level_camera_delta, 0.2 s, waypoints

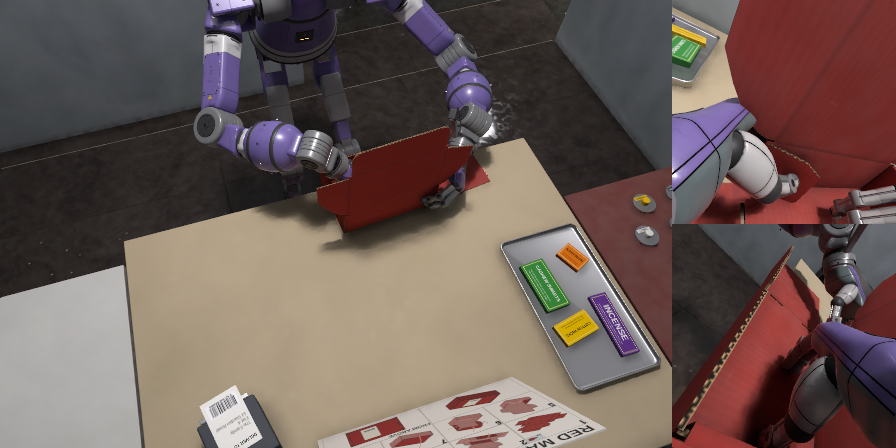R 46 1072 726, 6 98 -18, 97 -1 26, 76, tips 14 0 124, 19 91 125, 4 91 125, -13 92 122. L 193 1037 709, -83 46 -32, -38 -4 93, 17, tips 15 -32 123, 20 -63 124, 4 -65 125, -13 -63 122. Base. Camera 1889, -2 86 52, 100 2 0

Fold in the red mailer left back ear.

R499512500501500502497t501503500i502500500m500500500r500499500 L498500499500500498489t501492498i500504499m500504499r500503500
